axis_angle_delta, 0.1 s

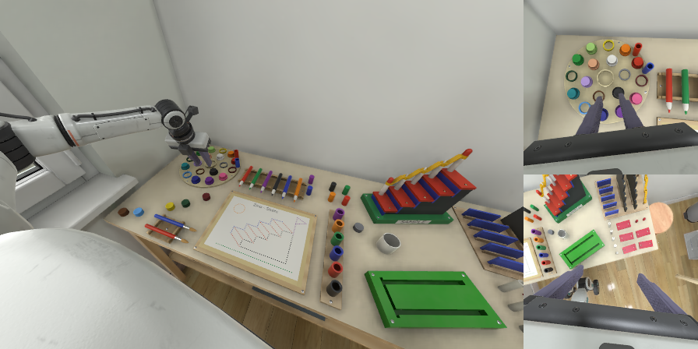R 329 -419 1107, 17 -4 -99, -26 -97 0, 128. L 509 506 833, 34 14 -93, 35 -94 -1, 38. Base. Head 29 43. Camera 143 40 1277, 64 35 -68, 48 -88 0

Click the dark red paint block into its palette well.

right position: 0.0 0.0 0.0
left position: -4.2 -3.6 -0.2; rotation: -0.14 0.26 -0.95 8.4
base: 0.0 0.0 0.0
head: -0.1 0.0
